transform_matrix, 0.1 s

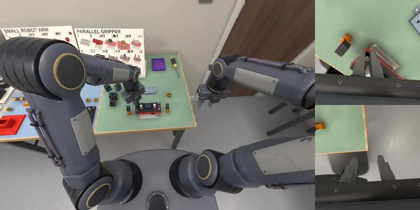R 338 -249 172, 0 0 -100, 0 -100 0, 40. L 430 86 77, 0 0 -100, 62 -78 0, 9. Base. Head -4 58. Camera 41 -6 670, 53 -4 -85, -7 -100 0
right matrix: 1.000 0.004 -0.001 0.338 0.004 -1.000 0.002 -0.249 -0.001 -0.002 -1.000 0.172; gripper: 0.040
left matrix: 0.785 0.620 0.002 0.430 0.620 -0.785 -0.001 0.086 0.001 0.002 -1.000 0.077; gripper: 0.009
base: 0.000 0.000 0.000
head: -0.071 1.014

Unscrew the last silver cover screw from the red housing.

right matrix: 1.000 0.004 -0.001 0.337 0.004 -1.000 0.002 -0.249 -0.001 -0.002 -1.000 0.172
left matrix: 0.490 0.872 0.001 0.428 0.872 -0.490 0.000 0.087 0.001 0.001 -1.000 0.077; gripper: 0.006
